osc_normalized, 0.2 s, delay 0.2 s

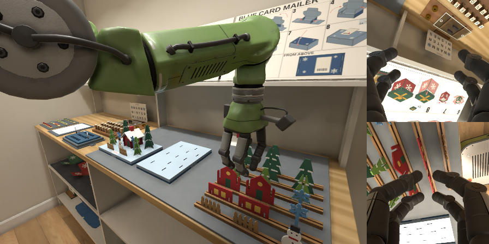R 436 -329 141, 4 3 -100, -97 25 -3, 13, tips 19 -15 146, 18 15 146, -18 14 146, -18 -14 146. L 609 424 345, 59 25 -77, -52 84 -12, 85, tips 18 50 147, 18 -51 146, -18 -51 146, -18 51 146. Base. Camera 85 -446 348, 75 61 -27, 62 -78 -5

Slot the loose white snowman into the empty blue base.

[-0.046, -0.189, -0.053, -0.012, 0.023, 0.129, 0.79, 0.000, 0.000, 0.000, 0.000, 0.000, 0.000, 0.000, 0.000, 0.000, 0.000, 0.000, 0.000, 0.001, -0.003, 0.001, 0.000, 0.000, 0.000, -0.34, 0.000, 0.000, 0.000, 0.000, 0.000, 0.000, 0.000, 0.000, 0.000, 0.000, 0.000, 0.000, 0.000, 0.000, 0.000]
